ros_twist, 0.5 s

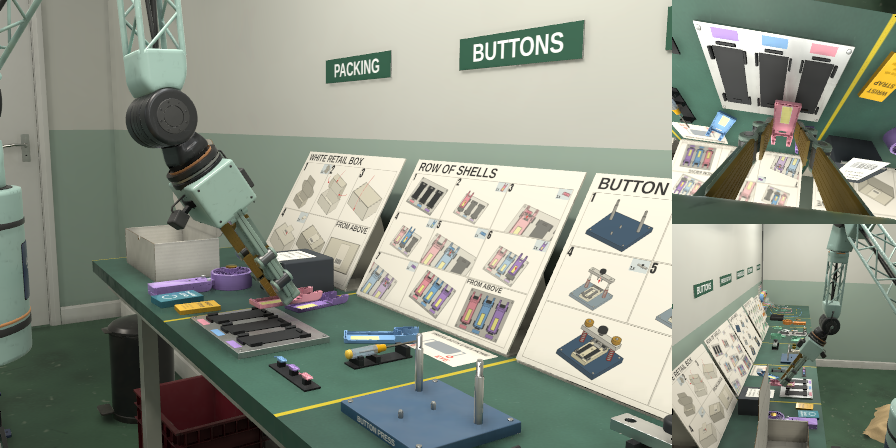R 484 -525 866, 56 0 -83, -1 100 -1, 44. Camera -4 -1573 1142, 49 86 -15, 87 -50 0

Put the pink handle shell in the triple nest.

twist: {linear: {x: -0.112, y: 0.061, z: -0.002}, angular: {x: -0.02, y: 0.01, z: -0.03}}
gripper: {position: 0.033}
